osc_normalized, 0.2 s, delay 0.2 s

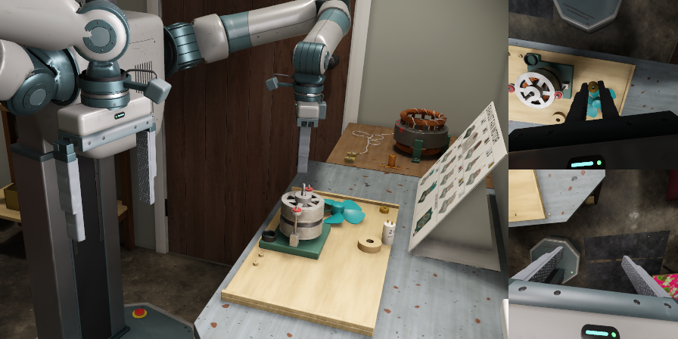R 457 -375 263, 0 0 -100, 0 -100 0, 128. L 461 229 139, 0 0 -100, -51 86 0, 22. Base. Camera 994 -867 635, -48 79 -39, 84 53 4

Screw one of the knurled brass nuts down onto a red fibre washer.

[0.000, -0.002, -0.001, 0.000, 0.000, 0.000, -1.00, 0.117, -0.142, -0.014, 0.000, -0.001, 0.421, 1.00, 0.000, 0.000, 0.000]
